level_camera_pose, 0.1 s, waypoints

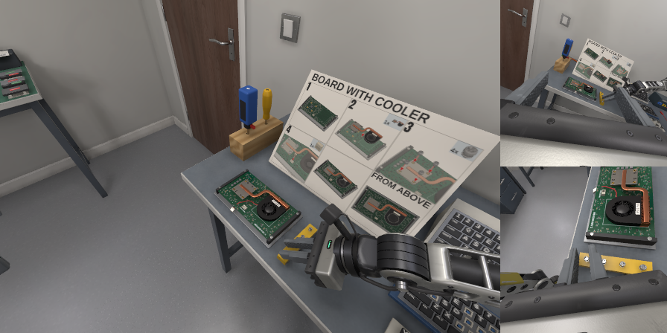R 83 459 207, -68 64 36, 47 0 88, 17. L -305 237 120, 67 7 74, 74 -18 -65, 110. Base. Head -10 45. Camera 505, 0 71 71, 100 0 0
R521615302432564536547500588017 L424559280567507574574482435110 B500500500 E500500

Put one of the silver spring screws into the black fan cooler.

R521617302432564536547500588017 E499500
